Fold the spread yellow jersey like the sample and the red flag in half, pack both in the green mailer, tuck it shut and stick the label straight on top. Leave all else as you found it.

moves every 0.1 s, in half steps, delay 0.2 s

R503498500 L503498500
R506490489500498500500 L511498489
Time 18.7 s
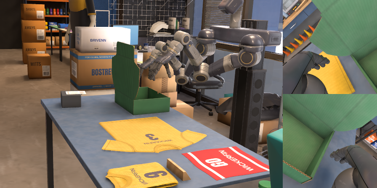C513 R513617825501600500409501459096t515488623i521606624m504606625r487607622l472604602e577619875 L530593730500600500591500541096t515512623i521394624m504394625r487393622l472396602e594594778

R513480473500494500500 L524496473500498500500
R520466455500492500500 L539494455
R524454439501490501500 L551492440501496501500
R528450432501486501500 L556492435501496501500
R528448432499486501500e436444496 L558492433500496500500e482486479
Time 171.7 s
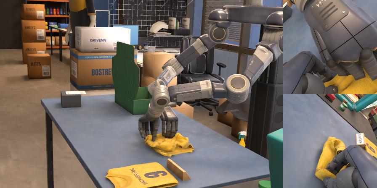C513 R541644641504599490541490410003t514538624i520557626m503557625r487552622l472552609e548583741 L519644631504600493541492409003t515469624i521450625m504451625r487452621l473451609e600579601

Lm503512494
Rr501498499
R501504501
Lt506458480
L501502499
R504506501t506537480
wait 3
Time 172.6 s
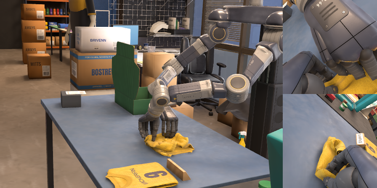C513 R541644641504599490541490410003t514538624i520557626m504557625r487552622l472552609e548583741 L519644631504600493541492409002t515468625i521450625m502452626r487452621l473451609e600579602

R503500500 L503498500
R503496500 L503494500
R504490501503500500500 L504490499
R506484500 L503482497501502501500
R506478497503502500500 L503476497
R506472497 L504472496501500501500
R506470497503500500500 L504470496501500501500
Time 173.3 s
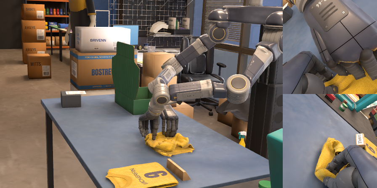C513 R541641641504600492541491409003t514539624i520557626m504557625r487552622l472551609e546581741 L519641631503600493541492409002t515468625i521450626m502452626r487453621l473451609e600578600

R504470496504500501500 L503468497501500501500
R504470496 L504468496503500500500
R504470496501500501500e486480494 L504470496504500501500
R504470496503500500500 L504470496
R506470494504502501500 L504470493501500501500
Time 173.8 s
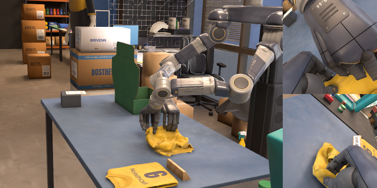C513 R542634640503600494541494409003t514539624i520557626m504557625r487552622l472551609e544578740 L519634630503600495541494409002t515468625i521450626m502452626r487453621l473451609e602578598

R507468493 L504468493501500501500
R507470493501500501500 L506470494
R507470493504500501500 L507470493503500500500
R504470493504500501500 L506470491503500500500
R506472491 L504470493501500501500
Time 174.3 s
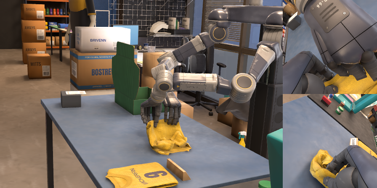C513 R543625638502600497541497409003t514539624i520557626m504557625r487552622l472551609e540572738 L520625628501600497541497409002t515468625i521450626m502452626r487453621l473451609e603576595

R507472493501500501500 L506474491501500501500e501488487
R506476494504500501500 L506476491
R504480496 L506480494501500501500
R504486496 L503486497
R504490499 L503490497
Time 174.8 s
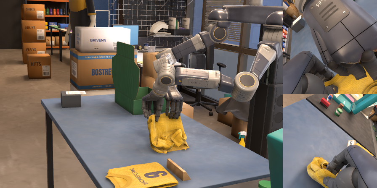C513 R543618636500600500541500409003t514539624i520557626m504557625r487552622l472551609e538569735 L521618626500600499541499409002t515468625i521450626m502452626r487453621l473451609e604574592

R503494500
hold
L501498501
hold
hold
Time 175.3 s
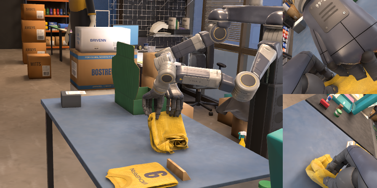C513 R544616635501600500541500409003t514539624i520557626m504557625r487552622l472551609e537568735 L521616625500600500541500409002t515468625i521450626m502452626r487453621l473451609e604574591

hold
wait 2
R503494500e494490497 L503492500
R504486499 L504486496
R507478496 L506478494
R507472493 L506472494
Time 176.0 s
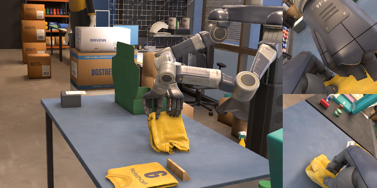C513 R544616635501600500541500409003t514539624i520557626m504557625r487552622l472551609e536567735 L521616625500600499541500409002t515468625i521450626m502452626r487453621l473451609e604574591

R507466493 L507466493
R508460494501500501500 L507460493
R508456494 L506456494501500499500
R507456496 L506456494
R506458497 L504458496
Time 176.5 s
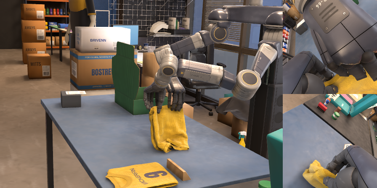C513 R545608633500600501541501409003t514539624i520557626m504557625r487552622l472551609e535563732 L522608623500600500541500409002t515468625i521450626m502452626r487453621l473451609e604572589

R506458500e491476494 L504456499
R506456500499498501500e490474496 L506456500
R504456501e493476496 L504456501e493476490
R504458504 L503458503
R501458504 L501456504
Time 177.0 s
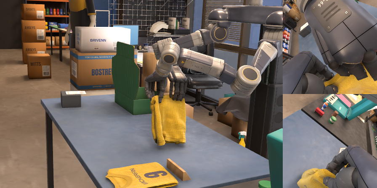C513 R546595632499600500541501409003t514539624i520557626m504557625r487552622l472551609e532555731 L523595622500600500541500409002t515468625i521450626m502452626r487453621l473451609e603566586

R501458507 L501458507
R503456508 L500458508
R500458511 L500458511
R499458513e494476506 L499456513
R500458514e494476506 L500458514
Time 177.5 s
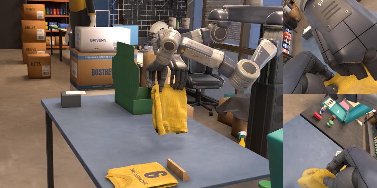C513 R546584633499600500541501409003t514539624i520557626m504557625r487552622l472551609e531551731 L523584623501600500541500409002t515468625i521450626m502452626r487453621l473451609e600561586

R499458516e496480507 L499458516
R499466516e497486506 L497464514
R499472513e497486506 L499470513
R500478511 L500478508
R500484508 L500484506
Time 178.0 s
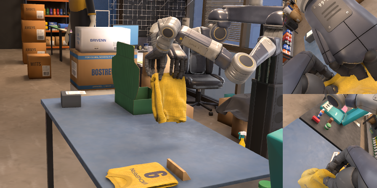C513 R545573637499600500541500409003t514539624i520557626m504557625r487552622l472551609e529546733 L522573627500600500541500409002t515467625i521450626m502452626r487453621l473451609e597555586

L501492504
hold
R503498500
hold
hold
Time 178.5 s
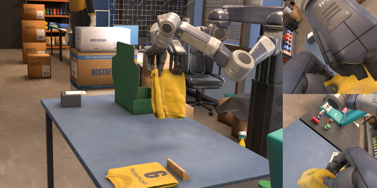C513 R545570638499600500541501409003t514539624i520557626m504557625r487552622l472551609e529544734 L522570628501600500541500409002t515467625i521450626m502452626r487453621l473451609e595553587

hold
hold
hold
hold
hold
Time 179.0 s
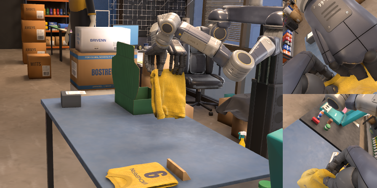C513 R545570638499600500541501409003t514539624i520557626m504557625r487552622l472551609e529544733 L522570628501600500541500409002t515468625i521450626m502452626r487453621l473451609e595553587

hold
hold
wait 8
B496495500
B488487500
B479477500
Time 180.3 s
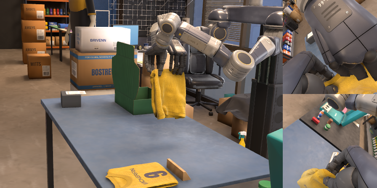C513 R545570638499600501541501409003t514539624i520557626m504557625r487552622l472551609e529544734 L522570628501600500541500409002t515467625i521450626m502452626r487453621l473451609e595553588

L506494514499500501500 B471469500
B465462500
B461457500
B459454500
B459454500
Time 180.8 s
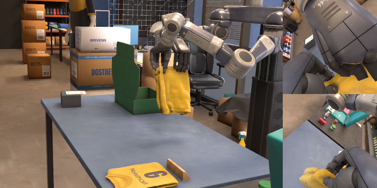C513 R552570659499600500541501409003t514539624i520557626m504557625r487552622l472551609e535544752 L529570649500600500541500409002t515467625i521450626m502452626r487453621l473451609e601554604

B461456500
B464460500
B468465500
B474472500
B481480500
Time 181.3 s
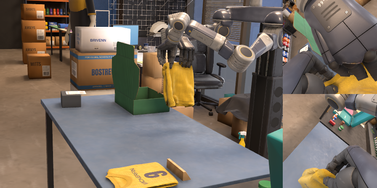C513 R561570691499600500541500409003t514539624i520557626m504557625r487552622l472551609e544544783 L538570681500600500541500409002t515467625i521450626m502452626r487453621l473451609e611554636

B489489500
R501502493 B497495500
B501493500
B501485500
B500476500
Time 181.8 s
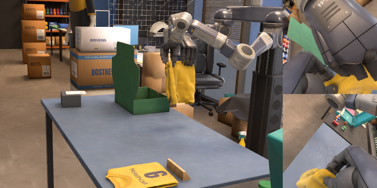C513 R564570700499600501541501409003t514539624i520557626m504557625r487552622l472551609e548544796 L541570690500600501541500409002t515467625i521450626m502452626r487453621l473451609e614554650

B499467500
B499460500
B499453500
B499448500
B499444501
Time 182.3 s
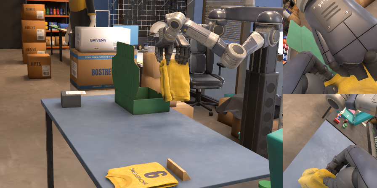C513 R557570716499600500541501409003t514539624i520557626m504557625r487552622l472551609e542544809 L534570706500600500541500409002t515467625i521450626m502452626r487453621l473451609e608554662

B500441501
B500437500
B499435500
B499435500
B499436500
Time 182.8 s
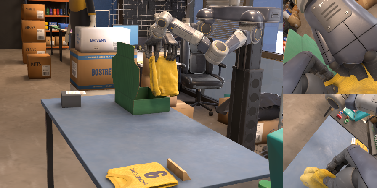C513 R543570745499600501541501409003t514539624i520557626m504557625r487552622l472551609e529544838 L521570735500600500541500409002t515467625i521450626m502452626r487453621l473451609e596554691

B499438500
B499441500
B500445500
B500449501
B499455501
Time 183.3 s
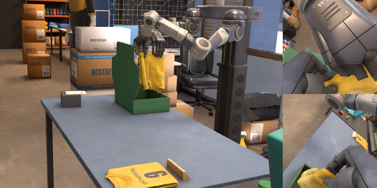C513 R529570778499600500541500409003t514539624i520557626m504557625r487552622l472551609e514544870 L506570768500600500541500409002t515467625i521450626m502452626r487453621l473451609e581554723

B499462500
B500470500
B500478500
B500486500
B500494500
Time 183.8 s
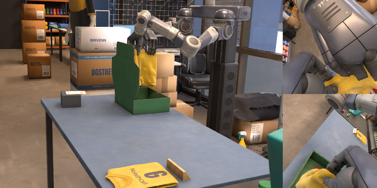C513 R519570799499600500542500409003t514539624i520557626m504557625r487552622l472551609e504544893 L497570789500600500541500409002t515467625i521450626m502452626r487453621l473451609e571554747

hold
hold
hold
hold
hold
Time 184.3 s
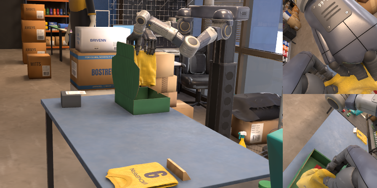C513 R519570799499600500542501409003t514539624i520557626m504557625r487552622l472551609e503544894 L497570789500600500541500409002t515467625i521450626m502452626r487453621l473451609e570554748

hold
hold
hold
hold
hold
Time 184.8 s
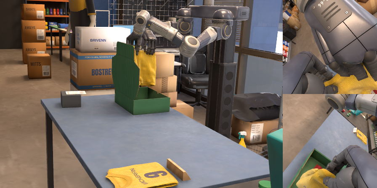C513 R519570799499600500542501409003t514539624i520557626m504557625r487552622l472551609e503544894 L496570789500600500541500409002t515467625i521450626m502452626r487453621l473451609e570554748

hold
hold
hold
hold
hold
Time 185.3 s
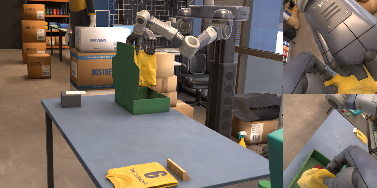C513 R519570799499600500542501409003t514539624i520557626m504557625r487552622l472551609e503544894 L496570789500600500541500409002t515467625i521450626m502452626r487453621l473451609e570554748

hold
hold
hold
hold
hold
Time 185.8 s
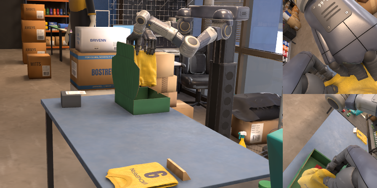C513 R519570799499600500542501409003t514539624i520557626m504557625r487552622l472551609e503544894 L496570789500600500541500409002t515467625i521450626m502452626r487453621l473451609e570554748

hold
hold
hold
hold
hold
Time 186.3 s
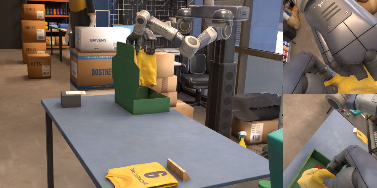C513 R519570799499600500542501409003t514539624i520557626m504557625r487552622l472551609e503544894 L496570789500600500541500409002t515467625i521450626m502452626r487453621l473451609e570554748

hold
hold
hold
hold
hold
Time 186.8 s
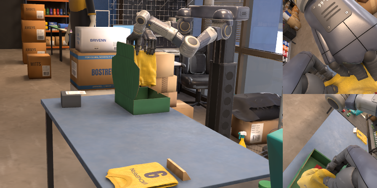C513 R519570799499600500542501409003t514539624i520557626m504557625r487552622l472551609e503544894 L496570789500600500541500409002t515467625i521450626m502452626r487453621l473451609e570554748

hold
hold
hold
hold
hold
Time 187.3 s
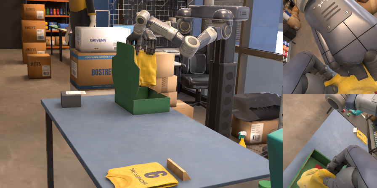C513 R519570799499600500542501409003t514539624i520557626m504557625r487552622l472551609e503544894 L496570789500600500541500409002t515467625i521450626m502452626r487453621l473451609e570554748

hold
R499498507 L499498507
R496498513 L496498513
R492500520 L492500520
R487500527 L487500527
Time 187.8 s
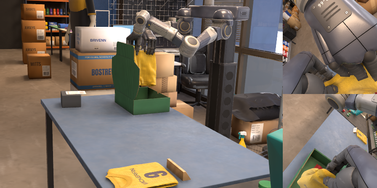C513 R518570800499600500542501409003t514539624i520557626m504557625r487552622l472551609e503544896 L496570790500600500541500409002t515467625i521450626m502452626r487453621l473451609e569553749

R485500533 L483500531
R480500537 L480500534
R480502537 L480500537
R480502537e504502533 L480502537
R482502535 L482502535
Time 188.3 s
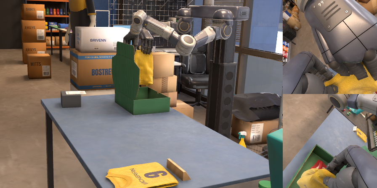C513 R514570808499600500542500409003t514539624i520557626m504557625r487552622l472551609e504546901 L491570798500600500541500409002t515467625i521450626m502452626r487453621l473451609e565552753

R482502535 L483502534
R482504533 L483504531
R483504531 L483504531
R485504530 L485504530
R486504528500502500500 L486506528
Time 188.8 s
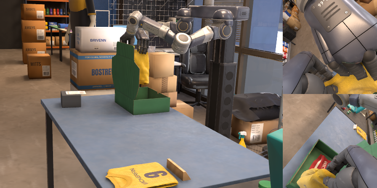C513 R507572819499600500542500409003t514539624i520557626m504557625r487552622l472551609e506549911 L485572809500600500541500409002t515467625i521450626m502452626r487453621l473451609e559550761

R487506527 L486506528e486488520
R487506527 L487506527
R487508527e507502518 L487506524
R487510527e509504520 L487510524
R487518527500500500500e510512518 L489516526499500501500
